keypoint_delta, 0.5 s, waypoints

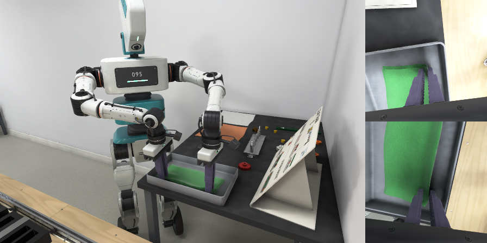R -93 513 760, 6 99 12, -46 13 -88, 16. L 83 511 669, -3 100 -5, -46 -6 -88, 9. Base. Camera 538, -1 35 94, 100 3 0

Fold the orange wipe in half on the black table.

R500495499497503494493500486 L498498497494498488503500505 B500500500
